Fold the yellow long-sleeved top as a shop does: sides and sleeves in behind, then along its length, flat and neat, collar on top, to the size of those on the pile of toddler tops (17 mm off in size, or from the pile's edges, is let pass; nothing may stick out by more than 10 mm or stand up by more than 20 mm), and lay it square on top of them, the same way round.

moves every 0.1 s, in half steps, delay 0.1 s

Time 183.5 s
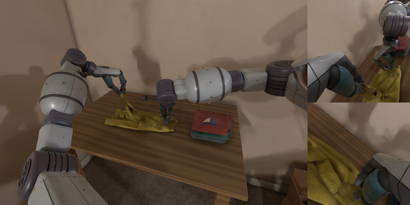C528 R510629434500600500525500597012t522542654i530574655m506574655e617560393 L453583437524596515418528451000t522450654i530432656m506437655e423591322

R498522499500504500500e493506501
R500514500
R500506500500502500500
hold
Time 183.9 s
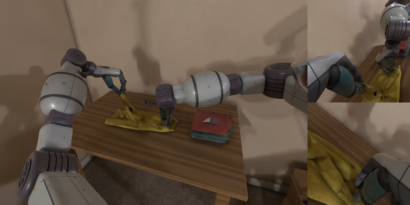C528 R510633433500600500527500596012t522542654i530574655m506574655e616561393 L453583437524596515418528451000t522450654i530432656m506437655e423591322

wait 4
R500502500
R500504500
R500504500
R500504500
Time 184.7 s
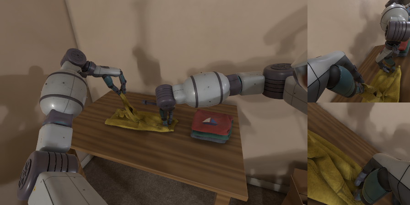C528 R510633433500600500528500596012t522542654i530574655m506574655e616562393 L453583437524596515418528451000t522450654i530432656m506437655e423591322

hold
Rt500499499
L500500500
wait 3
Rt500499501i500502500m500501500
Rt500496501i500506500m500505500
R499504497t500492501i500511500m500508500
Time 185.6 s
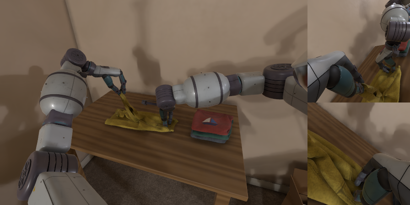C528 R510633433500600500528500596013t521541653i530574654m506575655e616562393 L453583437524596515418528451000t522450654i530432656m506437655e423591322

R498504495t500487500i500515500m500510500
R498504492t500483500i500518500m500512500
R498504492t500479499i500520499m500513500
R499502493t500478499i500520499m500513500
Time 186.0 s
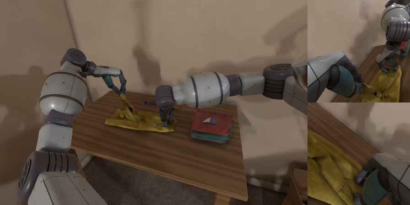C528 R510633432500600500528500596038t522530653i530589654m506587654e616562393 L453583437524596515418528451000t522450654i530432656m506437655e423591322

R498502495t500478499i500520499m500514500
R498504495t500482499i500514499m500513500
R498504492i500506500m500510500
R498502492t500502501i500496502m500500501
